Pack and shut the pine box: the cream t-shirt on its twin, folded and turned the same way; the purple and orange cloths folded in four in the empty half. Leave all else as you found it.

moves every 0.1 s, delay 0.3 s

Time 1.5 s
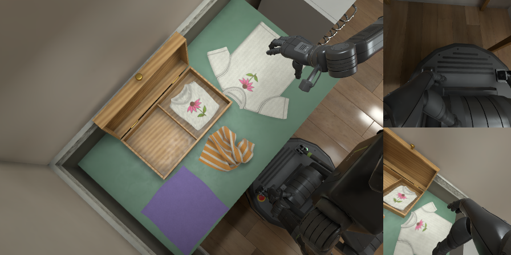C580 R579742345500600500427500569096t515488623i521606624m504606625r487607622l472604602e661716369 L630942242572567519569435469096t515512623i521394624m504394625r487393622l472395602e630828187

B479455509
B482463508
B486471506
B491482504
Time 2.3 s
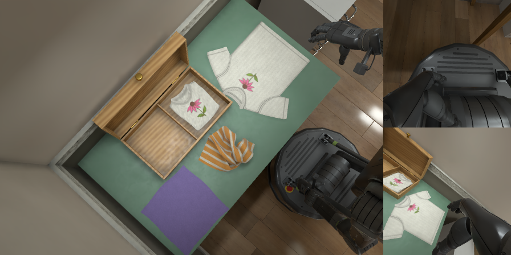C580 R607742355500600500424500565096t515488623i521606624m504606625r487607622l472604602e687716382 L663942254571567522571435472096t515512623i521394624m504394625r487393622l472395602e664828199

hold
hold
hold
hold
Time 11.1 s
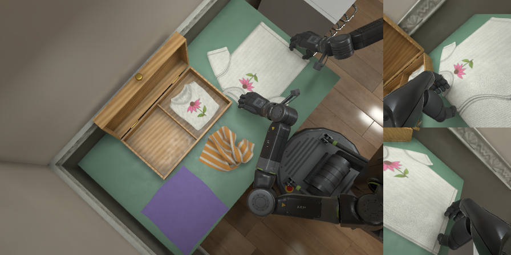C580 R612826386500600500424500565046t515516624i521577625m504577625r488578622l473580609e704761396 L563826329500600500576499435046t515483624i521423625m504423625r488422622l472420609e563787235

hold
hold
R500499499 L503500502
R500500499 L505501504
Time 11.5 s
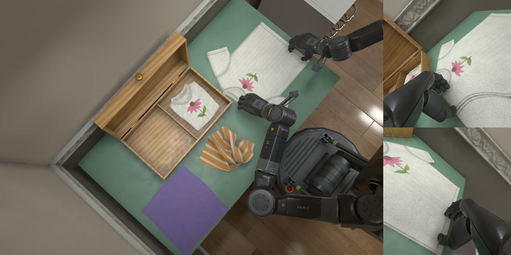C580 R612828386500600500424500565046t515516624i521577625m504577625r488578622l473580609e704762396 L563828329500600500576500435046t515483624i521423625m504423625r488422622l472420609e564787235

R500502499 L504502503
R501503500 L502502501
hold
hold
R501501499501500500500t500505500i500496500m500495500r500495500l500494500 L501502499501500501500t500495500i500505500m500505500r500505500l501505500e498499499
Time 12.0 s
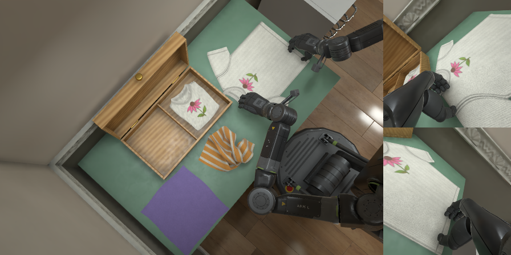C580 R612829386500600500424500565046t515516624i521577625m504577625r488578622l473580609e704762396 L564829330500600500576500435045t515483624i521423625m504423625r488422622l472420609e564788237

R501501499501500501500 L502501499502500502500
Rt500505500i500496500r500495500l500494500 L502501499r500505500l500505500
Rt500505500i500496500m500495500r500495500l500495500 Lt500496500i500505500m500505500r500505500l500504500
Ri500496500r500495500l500495500 Lt500496500r500505500l500505500
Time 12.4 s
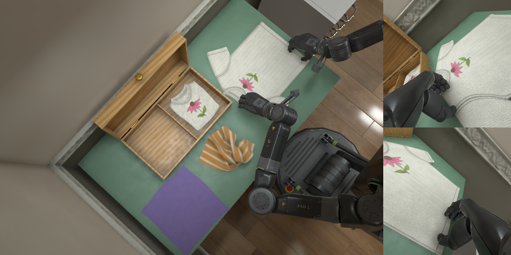C580 R612829385499600501424499565043t515517624i521575625m504575625r488575622l473576609e704762396 L564829330498600501576502435042t515482624i521425625m504425625r488425622l473422609e563788236

Rt500505500i500496500m500495500r500495500l500495500 Li500505500m500505500r500505500l500505500
Rt500505500i500496500m500495500r500495500l500495500 Lt501495500i500505500m500505500r500505500l500505500
Rt500505500i500496500m500495500r500495500l500495500 Lt501495500i500505500m500505500r500505500l500505500
Rt500506500i500496500m500495500r500495500l500495500 Lt501495500i500505500m500505500r500505500l500505500
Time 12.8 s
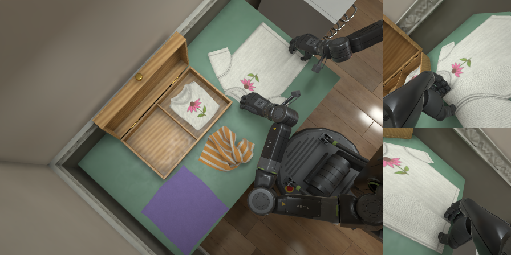C580 R612829385499600501424499565035t515520624i521570625m504570625r488569622l472569609e704762396 L564829330498600502576503435034t514479624i521431625m504431625r488431622l473428609e563788236

Rt500506500i500496500m500495500r500495500l500495500 Lt501494500i500505500m500505500r500505500l500505500
Rt500507500i500496500m500495500r500494500l500495500 Lt500494500i500505500m500505500r500505500l500505500
Rt500507500i500496500m500495500r500494500l500495500 Lt500494500i500505500m500505500r500505500l500505500
Rt500508499i500496500m500495500r500494500l500495500 Lt500494500i500506500m500505500r500505500l500506500
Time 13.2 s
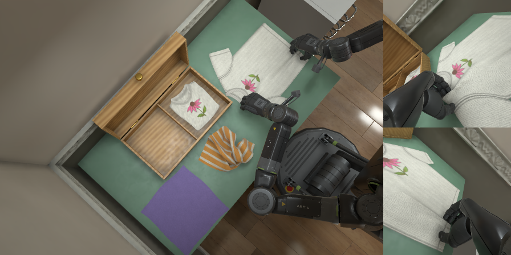C580 R612829385499600501424499565026t515523625i521565625m504564625r488563622l472563609e704762396 L564829330498600502576503435024t515476625i521436625m504437625r488438622l472435609e563788236

Rt501508499i500495500m500495500r500494500l500495500 Lt500494500i500506500m500505500r500505500l500506500
Rt501507499i500495500m500495500r500494500l500495500 Lt500493500i500506500m500505500r500505500l500506500
Rt500506500i500495500m500495500r500494500l500495500 Lt500493500i500507500m500505500r500506500l500506500
Rt500505500i500495500m500495500r500495500l501495500 Lt500493500i500507499m500505500r500506500l501506500
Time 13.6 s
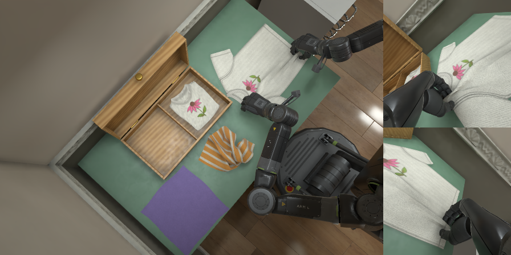C580 R612828385499600501424499565014t514529625i521560625m504558625r488555622l472557609e704762396 L564829330498600502576503435012t515469625i521442626m504443625r488444622l472442609e563788236

Rt500506500i500495500m500495500 Lt500492499i500507498m500506499r500505500
Rt500507500i500494500m500494500 Lt500493499m500506499
Rt500508499i500494499l500499500 Lt501487496i499507497m500503498
Rt500506498i500497499m500498499 Lt503473489i498515494m501507496
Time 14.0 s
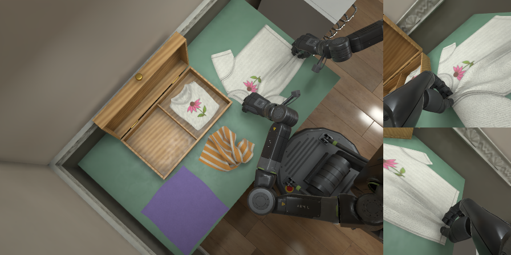C580 R612828385499600501424498565004t515534625i521554626m504552626r487548622l472550609e704762396 L564828330498600502576503435002t515465626i521448626m504448626r487451622l472449610e563788236

Rt502521493i499490496m501494497 Lt505461481i498522490m501510494
Rt504534486i498483493m501490495 Lt505459479i498524489m501511494
Rt505542479i498478490m501487493
hold
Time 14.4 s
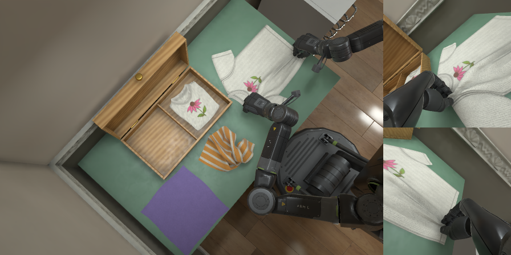C580 R612828386499600501424498565001t515535626i521552626m504550626r488547622l472549609e704762396 L564829330498600502576503435000t514463625i520447626m504448626r488453622l473451609e563788236

Lm501512494
hold
hold
Ri498478489
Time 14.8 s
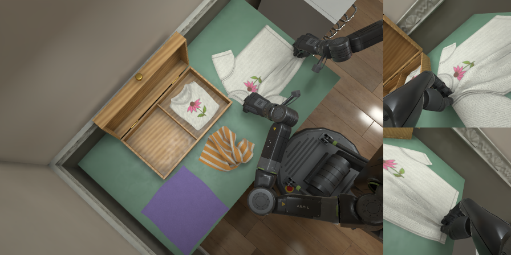C580 R612828386499600501424498565000t515536625i521551626m505550626r488547622l472549609e704762396 L564829330498600502576503435000t515463626i522448626m505448626r488453622l473451609e563788236

hold
R501498499 L501498499
R501492500 L500492499
R500485500 L500485500
R500479500500500500500 L500478500500500500500
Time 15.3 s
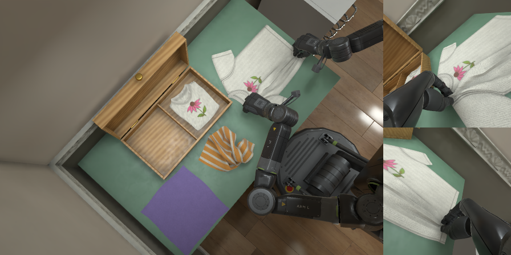C580 R612828386499600501424498565000t515536625i522551626m505550626r488547622l472549609e704762396 L564828330498600502576503435000t516463626i522448626m508448626r488453622l473451609e563788236

R501475500e501485500 L500475500499500499500
R500473501 L499474499
R500474501500500499500 L499474500499500499500
R500477500499500499500 L499476500
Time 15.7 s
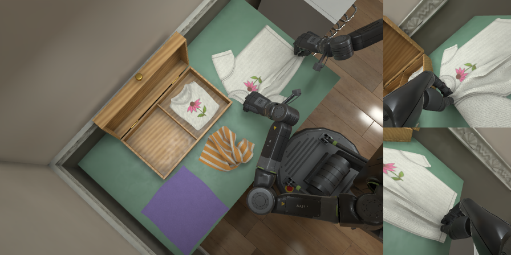C580 R612823386499600501424499565000t515537625i522551626m505551627r488547622l472549609e705759396 L564823330498600502576502435000t516463626i522448626m508448626r488453622l473451609e562785237

R499479500 L499479501
R500482500 L500483500499500499500
R500489499500500499500 L501489499
L500494499
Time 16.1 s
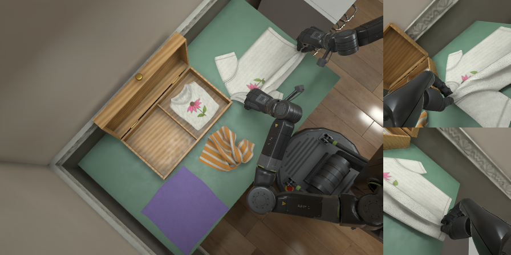C580 R611813386500600500424500565000t515537625i522551626m505551627r488547622l472549609e705754396 L563813330499600500576501435000t516463626i522448626m508448626r488453622l473451609e561780239

hold
hold
R501499500
hold
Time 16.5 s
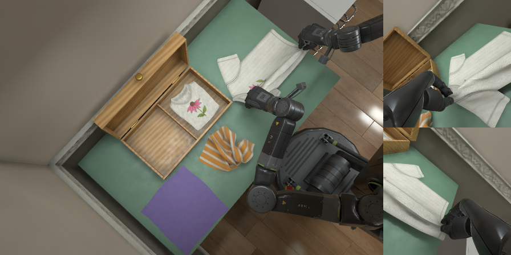C580 R611809386501600500424500565000t516537625i522551626m505551627r488547622l472549609e705752396 L563809331500600500576500435000t516463626i522448626m508448626r488453622l473451609e561779240

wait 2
R500498499 L501498499
R501492499 L501492498
R502485498 L502485498
R503478498 L502478498e497488502
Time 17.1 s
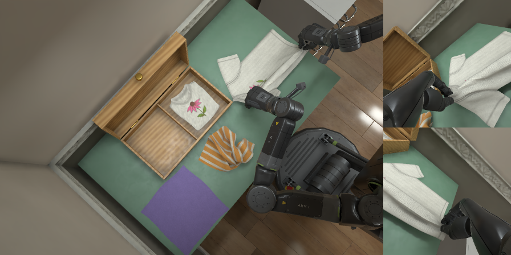C580 R611809386501600500424500565000t516537625i522551626m505551627r488547622l472549609e705752396 L563809331500600500576500435000t516463626i522448626m508448626r488453622l473451609e561779240

R503474497 L503474498e497486503
R503470497 L503470497e497484504
R503467496 L504467497
R504464497 L504464497
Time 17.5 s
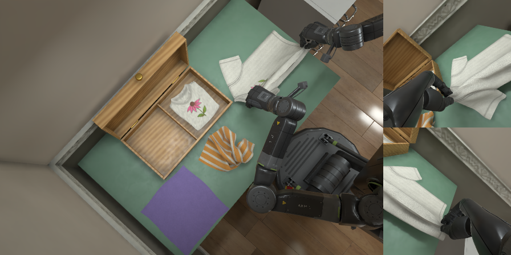C580 R612803386500600500424500565000t516537625i522551626m505551627r488547622l472549609e706749396 L564803330500600500576500435000t516463626i522448626m508448626r488453622l473451609e560775241

R504462497 L504463497
R504461497 L504462496
R504461496 L504461496
R504461496 L504461496e499475506
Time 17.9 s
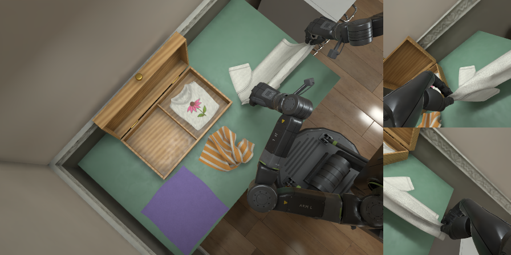C580 R613790385500600500424500565000t516537625i522551626m505551627r488547622l472549609e707744395 L565790329500600500576500435000t516463626i522448626m508448626r488453622l473451609e559769243

R504462496 L504461496e498467501
R504463496 L504463497e499465500
R504466497 L504465497e500465497
R503468497 L504468497e502467498
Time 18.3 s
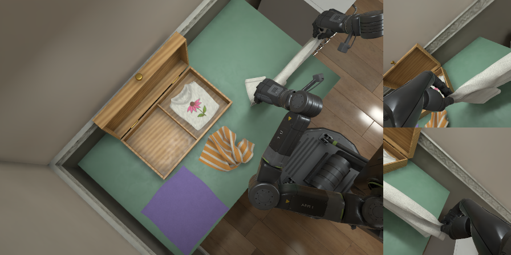C580 R615775384501600500424500565000t516537625i522551626m505551627r488547622l472549609e708737394 L567775328500600500576500435000t516463626i522448626m508448626r488453622l473451609e559758245

R503471497 L503471497e502471495
R503476497 L502476497e503478499
R502481498 L502481497
R501488499 L502489498
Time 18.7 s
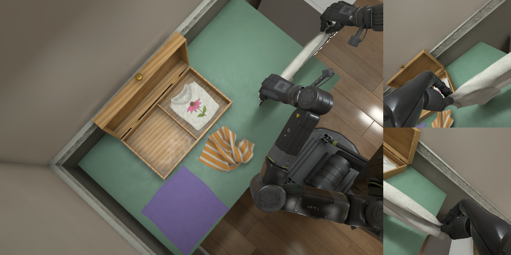C580 R616762383501600500424500565000t516537625i522551626m505551627r488547622l472549609e707732393 L568762327500600500576500435000t516463626i522448626m508448626r488453622l473451609e559745245

R501494499 L501495499
hold
hold
hold
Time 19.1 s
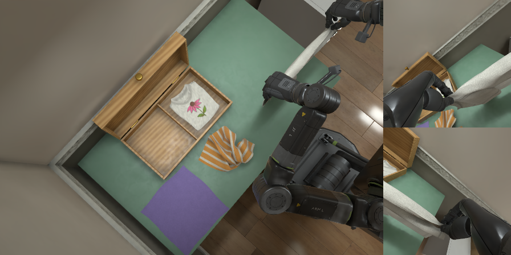C580 R617755383501600500424500565000t516537625i522551626m505551627r488547622l472549609e707730392 L569756327500600500576500435000t516463626i522448626m508448626r488453622l473451609e560741245

hold
hold
hold
hold
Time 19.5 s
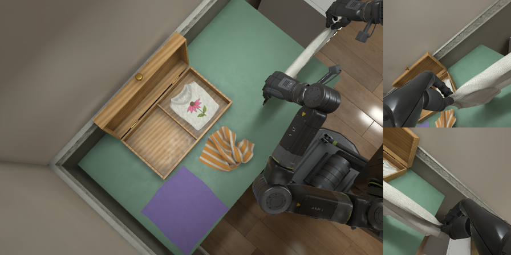C580 R617756383501600500424500565000t516537625i522551626m505551627r488547622l472549609e707730392 L568756327500600500576500435000t516463626i522448626m508448626r488453622l473451609e560741245

hold
hold
hold
hold
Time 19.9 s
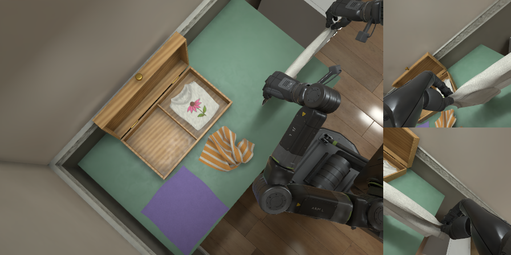C580 R617756383501600500424500565000t516537625i522551626m505551627r488547622l472549609e707730392 L568756327500600500576500435000t516463626i522448626m508448626r488453622l473451609e560741245

R497502502 L497502502
R494505505 L493505505
R491508508 L491508508
R490509509 L490509509
R489511509e495504501 L490512509
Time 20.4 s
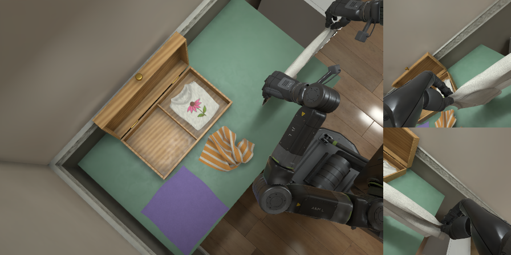C580 R615757384501600500424500565000t516537625i522551626m505551627r488547622l472549609e706731392 L567757328500600499576500435000t516463626i522448626m508448626r488453622l473451609e560742245

R489514508e496504501 L489514509
R489515509 L489515509
R489516510 L488516510
R487516511500500501500 L487517511
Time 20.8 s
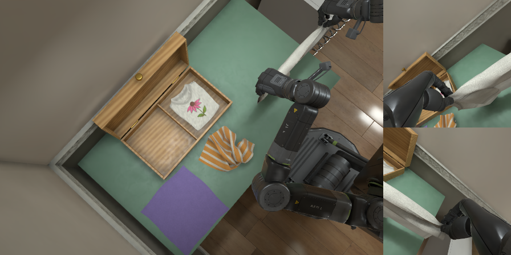C580 R611762388501600500424501565000t516537625i522551626m505551627r488547622l472549609e704732393 L563762332500600499576499435000t516463626i522448626m508448626r488453622l473451609e560745246

R487518512 L487518512
R486517512 L486518512
R486518513 L485517512
R485517513 L485517513
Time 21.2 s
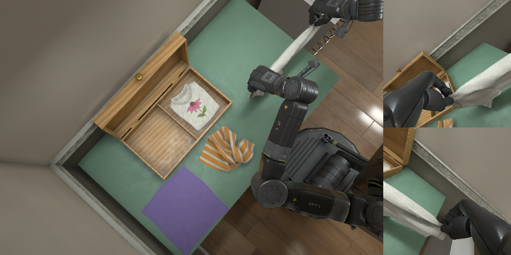C580 R606769392500600500424500565000t516537625i522551626m505551627r488547622l472549609e701735393 L557769336500600499576499435000t516463626i522448626m508448626r488453622l473451609e559749248

R484518513 L485517513e501506505
R484518513 L484518513
R485518514 L484518513
R485517513 L485517513
